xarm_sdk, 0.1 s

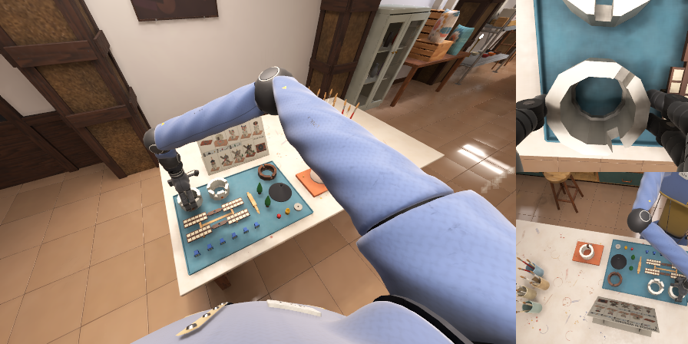R 645 316 59, -1 0 -100, -92 -40 1, 106, tips 0 -69 176, 15 59 178, -15 59 178. Base. Head -3 47. Camera 137 -4 782, 68 -3 -74, -5 -100 0
arm.set_servo_cartesian([644.8, 316.5, 59.1, 179.6, -0.1, -66.3])
arm.set_gripper_position(591)
arm.move_thumb(0.0, -69.3, 176.3)
arm.move_index(15.2, 59.1, 177.9)
arm.move_middle(-15.2, 59.3, 177.9)
base.move(0.0, 0.0, 0.0)
head.move(-2.7, 47.1)

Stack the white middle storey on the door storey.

arm.set_servo_cartesian([644.8, 316.6, 59.2, 179.6, -0.1, -66.3])
arm.set_gripper_position(499)
arm.move_thumb(0.0, -43.5, 176.4)
arm.move_index(15.2, 39.1, 176.9)
arm.move_middle(-15.2, 39.3, 176.8)
head.move(-2.6, 47.0)
